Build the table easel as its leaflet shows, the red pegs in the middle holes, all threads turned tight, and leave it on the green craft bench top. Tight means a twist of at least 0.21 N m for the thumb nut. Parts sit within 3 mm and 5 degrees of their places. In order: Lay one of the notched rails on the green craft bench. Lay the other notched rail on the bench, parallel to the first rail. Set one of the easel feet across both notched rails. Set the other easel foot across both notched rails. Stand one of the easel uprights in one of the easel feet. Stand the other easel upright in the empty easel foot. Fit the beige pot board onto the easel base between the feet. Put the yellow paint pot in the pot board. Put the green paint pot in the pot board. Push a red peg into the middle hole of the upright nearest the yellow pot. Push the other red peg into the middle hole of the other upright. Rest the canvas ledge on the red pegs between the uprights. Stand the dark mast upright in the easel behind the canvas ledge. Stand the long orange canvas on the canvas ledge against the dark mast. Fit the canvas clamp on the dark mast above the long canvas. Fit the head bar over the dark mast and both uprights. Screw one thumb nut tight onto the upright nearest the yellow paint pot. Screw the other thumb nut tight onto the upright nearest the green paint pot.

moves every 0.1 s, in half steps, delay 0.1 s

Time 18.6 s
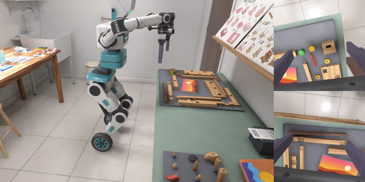C525 R543592569500600500515500599128e476536537 L570598675500600500516500599128e536542741

hold
R500490500
R500474500
R500456500
R500442500
R486440494499498498500
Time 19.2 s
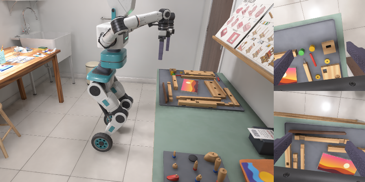C525 R543583569500600500515500599128e477533538 L570598675500600500516500599128e536542741

R463446484500492496500
R435476472499486494500e438514468
R411520459498482492500e410548448
R403544456500480491500e399576445
R406548457500482491500
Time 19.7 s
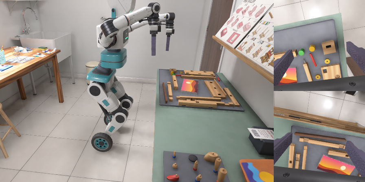C525 R527579562507600500504500600128e464538531 L570598675500600500516500599128e536542741

R418542464501484493500
R434532470500486496500
R451524477498490496500
R463518484499492498500
R478512491
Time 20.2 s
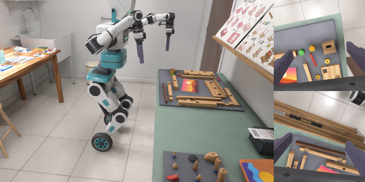C525 R508589554514599501491500600128e443560524 L570598675500600500515500599128e536542741

hold
R500500500500500500500
hold
R500500500
B500500498
B500500492
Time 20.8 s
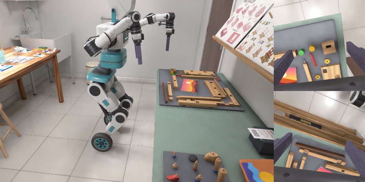C525 R507590553514599501489500599128e441563523 L570598675500600500516500599128e536542741

B500500483
B500500474
R499500498 L499500498 B500500466
B500500459
B500500452
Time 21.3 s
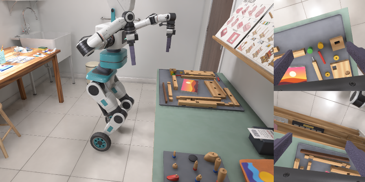C525 R494590546514599500500500600128e425563525 L571598661500600500526500596128e544542730

B500500446
R497500499 L501500497 B500500440
B500500434
B500500430
B500500426
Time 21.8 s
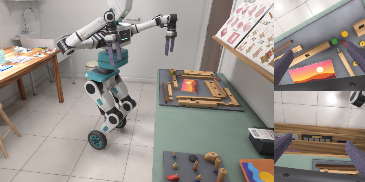C525 R465590538514599496524500597128e393564533 L567598630500600500549500587128e557542704

B500500423
B500500421
B500500420
B500500419
B500500420
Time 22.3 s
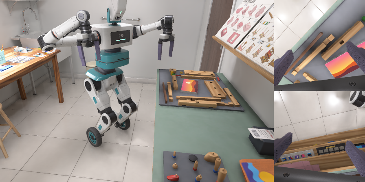C525 R430590537512599493550500587128e363564550 L554598598500600500571500571128e564542675

B500500422
B500500424
B500500427
B500500431
B500500435
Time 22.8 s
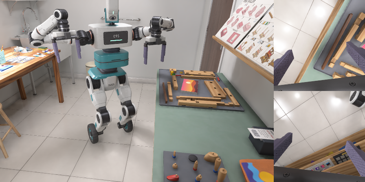C525 R394590546510599489573500568128e333564579 L530598569500600500588500547128e562542639

B500500441
B500500447
B500500454
R502500500 B500500461
L502500500 B500500469
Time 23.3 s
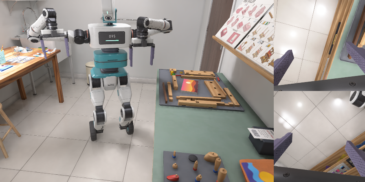C525 R371590559507599488586500552128e318564605 L509598553500600500596500528128e554542614

B500500477
L502500502 B500500485
R502500498 L502500502
B504500499
B512500500
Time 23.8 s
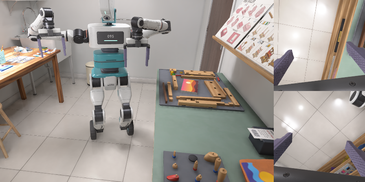C525 R365589564506599487589500546128e314563614 L503597549500600500598500522128e551542605

B523500500
B533500500
B542500499
B550500499
B556500499
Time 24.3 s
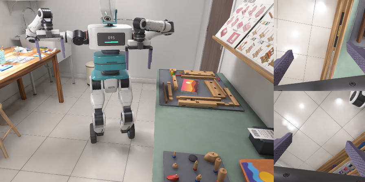C525 R369590548506599487589500546128e317563601 L506597533500600500598500522128e554542592

B560500499
B564500499
B566500499
B566500499
B564500499
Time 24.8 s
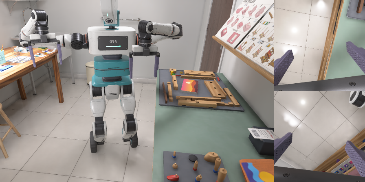C525 R376590514506599487589500546128e324563568 L513598498500600500598500521128e561542558

B561500499
B556500499
B550500500
B543500500
B535500499
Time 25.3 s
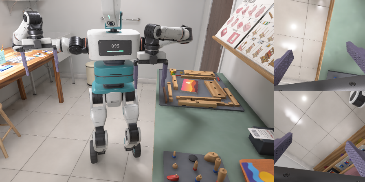C525 R382590483506599488589500546128e331563536 L520598467500600500598500521128e568542526

B525500499
B515500500
B505500502
B500500510
B499500526
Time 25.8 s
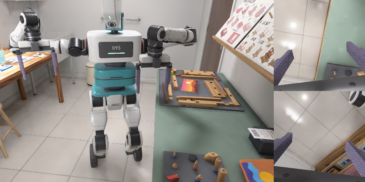C525 R385590473506599488589500546128e333563524 L522598458500600500598500521128e570542514

L502500500 B500500542
R504500498 L504502500 B501500555
B501500562
B500500565
R500500500 B500500562
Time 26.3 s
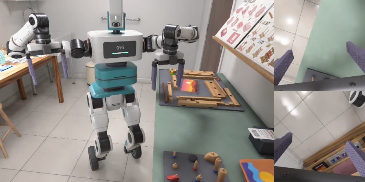C525 R405590460509599489579500562128e343563503 L543598471500600500592500539128e579542533

B500500555
B500500543
B500500527
B500500511
R496500501 L499500498
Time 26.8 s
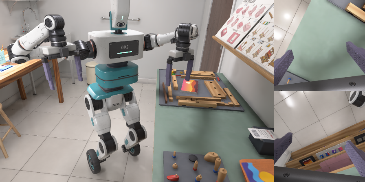C525 R424590452510599491567500574128e358563482 L558598486500600500584500554128e584543555

hold
R500500500
hold
hold
hold
L501504511498490499482
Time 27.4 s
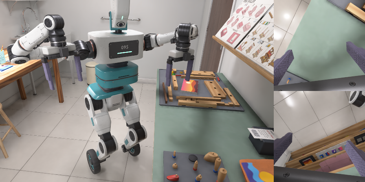C525 R424590452510599490567500574128e358563482 L558598485500600500584500554128e584543555

L502510521498480499464
L505516535497466497500
L504520545495456495460
L506524554495448495477
L508526560495442495478
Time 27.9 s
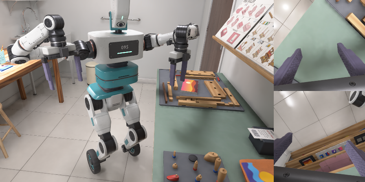C525 R424590452510599490567500574128e358563482 L558601492503600497569500573078e588543562

L508528562496438493500
L508528562498438493482e513496543
L510528563500440494500e510494540
L509528565500440492497
L508528567500438492500
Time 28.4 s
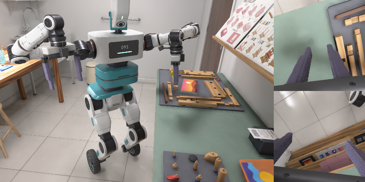C525 R424590452510599490567500574128e358563482 L561609510511599498518500598038e593543575

L508526567502438492500
L508526569502438492500
L508526569504440493500
L506528568504440493500e505504528
L506528568506438493500
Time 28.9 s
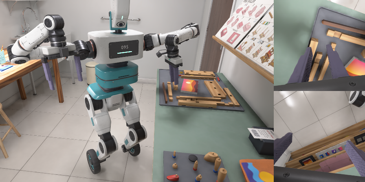C525 R424590452510599490567500574128e358563482 L563617530518598509456500590034e595545586

L506526568506438493500
L505526570508440494500
L504526569508440494500
L502528567507440496500
L503526563507442496500e504520545
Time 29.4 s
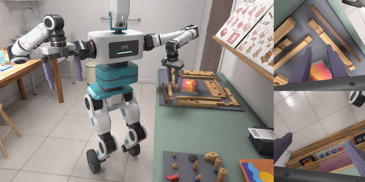C525 R424590452510599490567500574128e358563482 L564624548515596523416500555034e597549593

L502526559507448498500e500518546
L501528548507458498500
L501532535506468500500
L500534521504482499500
L500532506
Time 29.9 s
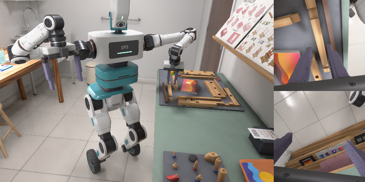C525 R424590452510599490567500574128e358563482 L565632562504594534401500513034e597555605

L500518500500500500500
hold
L500500500
hold
L500504500
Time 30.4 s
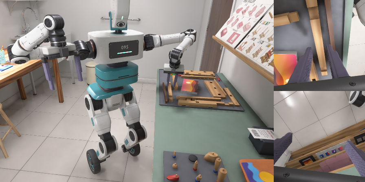C525 R424590452510599490567500574128e358563482 L565636563503594534401500510034e597557605

L500518500
L501534498
L501542498
L500542500
L500540500
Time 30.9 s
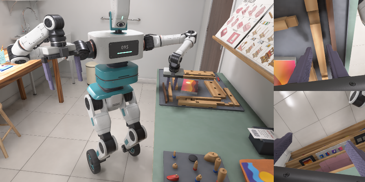C525 R424590452510599490567500574128e358563482 L565644563503594535401500510034e598559603

L500536500
L500528500
L501518498e502516501
L500510500
hold
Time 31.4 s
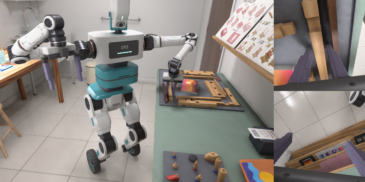C525 R424590452510599490567500574128e358563482 L565652563503594535401500510034e599563601

hold
L501498498498500499466
hold
L500500500500500500500
hold
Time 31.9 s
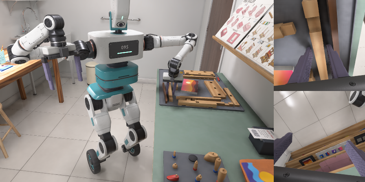C525 R424590452510599490567500574128e358563482 L565652563503594534401500510034e599563601

hold
hold
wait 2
L500484500
L500466500
L500448500
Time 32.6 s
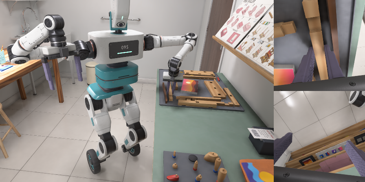C525 R424590452510599490567500574128e358563482 L565649563503594534401500510023e599563602

L500436494502502501500
L499440465502516501500
L500452432500532500500
L503474399501546498500e494462386
L503496378500554500500e482468369
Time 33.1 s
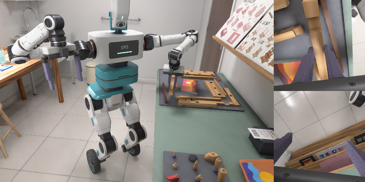C525 R424590452510599490567500574128e358563482 L565635552509594533404500527023e598557596

L501506368500558500500
L502506366498560499500
L502506366498560501500
L502506366498558501500
L503506364498558499500
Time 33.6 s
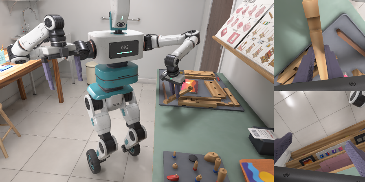C525 R424590452510599490567500574128e358563482 L566636516525594524433499574023e591553562

L501506363498560499500
L501504363498560499500e449504430
L502506366496560499500
L503506370496558499500
L502508380498552499500
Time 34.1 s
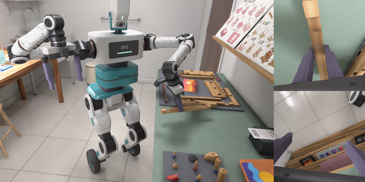C525 R424590452510599490567500574128e358563482 L565637479533594507482499598023e577555541

L501518405498542499500
L502530434496530499500
L503534466497516497500
L505532489
L502520499500500500500
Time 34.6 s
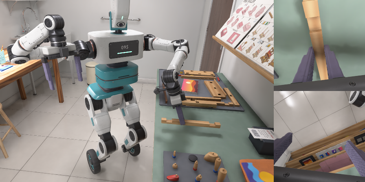C525 R424590452510599490567500574128e358563482 L565644460534594496511500599023e567562531

hold
hold
hold
L502514501
L500528500499500502500
L500530500499500504500
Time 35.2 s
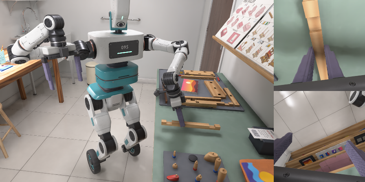C525 R424590452510599490567500574128e358563482 L565647460534594497511500599023e567564531

L500522500
L500516500
L498510499500500500500
hold
L498502499
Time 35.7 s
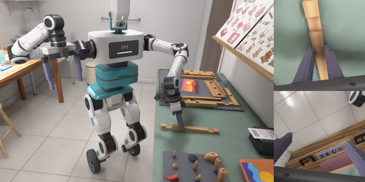C525 R424590452510599490567500574128e358563482 L565652460533594496511500599024e567567530

L500502500
hold
L500502500501500502515
hold
L500500500499500502500
hold
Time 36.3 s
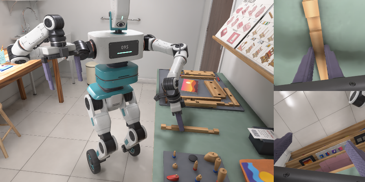C525 R424590452510599490567500574128e358563482 L565653460533594497511500599024e566567530

hold
L500500500
L500498500
L500486500
L500468500
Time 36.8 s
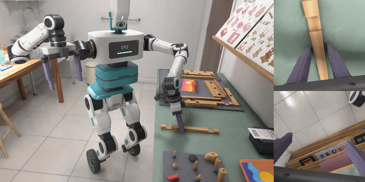C525 R424590452510599490567500574128e358563482 L565652460532595496511500599039e567567530

L504452501499496502500
L509444505501490502500
L525456513501476504500
L540474519500460508500
L551490525499450512500
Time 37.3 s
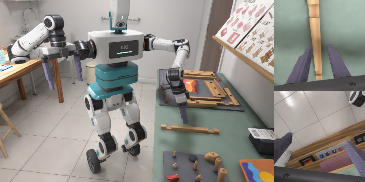C525 R424590452510599490567500574128e358563482 L570640462528596502492500600039e570561533

L555496526499444512500
L557496526497442512500
L558496524495442511500
L558496524493442510500
L556494524493442509497
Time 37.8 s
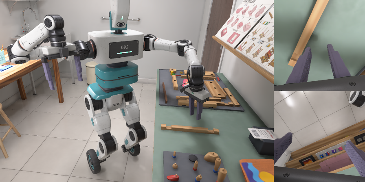C525 R424590452510599490567500574128e358563482 L586639469513599509441500581039e575563538

L558494524492442508500
L556494524490442507500
L555494526490442508500
L550496528490442506500
L547496532489442503500
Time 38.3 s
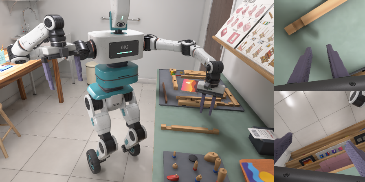C525 R424590452510599490567500574128e358563482 L600637476502600505409500541036e582564544

L544494535487442503500
L541492540487442501497e539486569
L538494544487442501500
L532494548488442499496
L531494552488442497500
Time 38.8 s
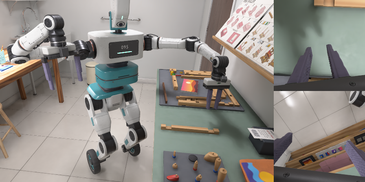C525 R424590452510599490567500574128e358563482 L611636487501600494401500486035e592562562

L528494557488442497500
L525494561488442497500
L524494565491442495500
L523494567491440493500
L521494566492440492497
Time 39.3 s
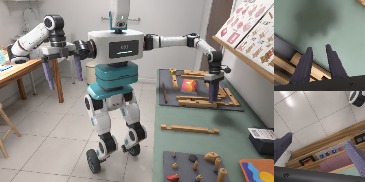C525 R424590452510599490567500574128e358563482 L619634503512598486423500436032e598561585

L521494568493442490500
L523494569494442490500
L524494569496440491497e496496545
L530498564497444489500
L535502555499452489500
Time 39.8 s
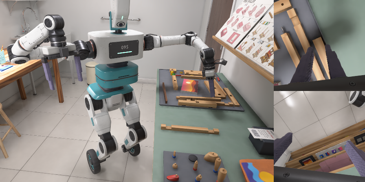C525 R424590452510599490567500574128e358563482 L625632522529595491470500405029e598561602

L544512537500466494500
L554520515501482498500
L547520503
L532512498
L515506498
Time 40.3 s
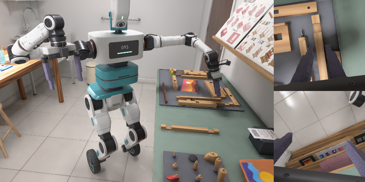C525 R424590452510599490567500574128e358563482 L638636529533594497491500400029e598563603

hold
hold
L500500500
L502502501
L502518501
L501536502
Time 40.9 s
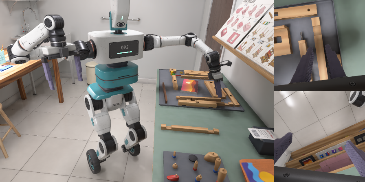C525 R424590452510599490567500574128e358563482 L638637528534594497491500400029e598563603

L499544502
L500542500
L500540500
L500536500
L500526500
